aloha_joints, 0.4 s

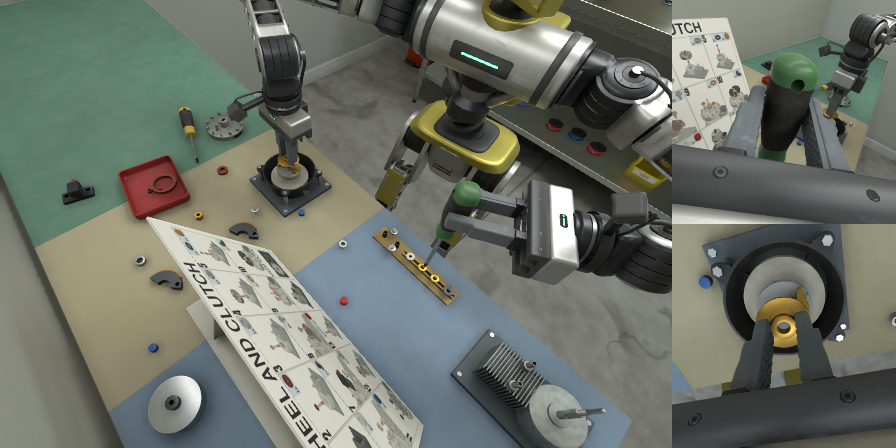R joints 112 55 -111 115 -80 83 67, 399 -229 100, 0 0 -100, -19 -98 0, 20. L joints 69 72 -63 115 -25 31 -66, 455 131 281, 34 -94 -6, -94 -34 0, 31. Torso joints 384. Base. Camera 742 152 594, -46 -32 -83, -63 77 5
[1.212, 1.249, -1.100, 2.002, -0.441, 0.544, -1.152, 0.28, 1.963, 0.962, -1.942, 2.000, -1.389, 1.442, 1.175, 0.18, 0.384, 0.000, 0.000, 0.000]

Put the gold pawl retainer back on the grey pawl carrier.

[1.211, 1.249, -1.099, 2.002, -0.441, 0.543, -1.153, 0.00, 1.959, 0.964, -1.944, 2.001, -1.395, 1.438, 1.174, 0.14, 0.385, 0.000, 0.000, 0.000]
